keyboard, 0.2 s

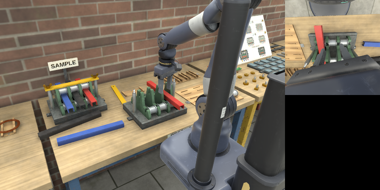R 103 467 879, 0 100 0, -70 0 -71, 48. Base. Camera 633, 0 50 87, 100 0 0

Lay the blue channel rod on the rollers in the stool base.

> a42 r5 s16 q8
